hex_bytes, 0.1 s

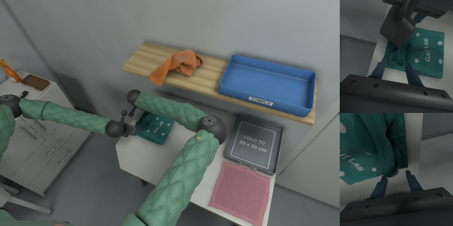R -213 1003 796, 14 94 31, -91 0 43, 50. L -275 1003 663, 25 81 53, 91 -1 -42, 50. Base. Camera 1072, -5 79 61, 100 7 0

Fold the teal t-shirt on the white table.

8007FA80880080080075B80980E80D80081A80076B800800800
